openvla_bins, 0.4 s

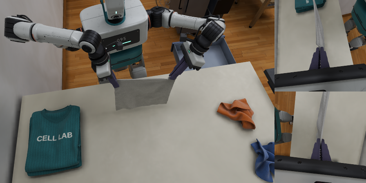R -96 -33 863, 24 52 82, 16 81 -57, 3. L 163 -70 881, -43 57 70, -17 -81 56, 3. Base. Camera 1871, -2 -46 -89

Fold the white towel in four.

128 136 149 143 125 128 0 128 131 141 142 126 130 1 128 128 128
